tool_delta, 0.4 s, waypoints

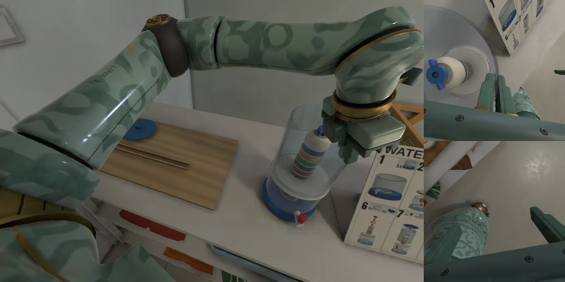R 437 599 -140, 0 100 -1, 72 0 -69, 110. L 273 255 238, 39 92 6, 12 1 -99, 6. Base. Head 36 42. Camera 1335, 0 67 74, 100 0 0

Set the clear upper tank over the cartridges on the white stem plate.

R500500501 L500500500501500500541 B500500500 E500500
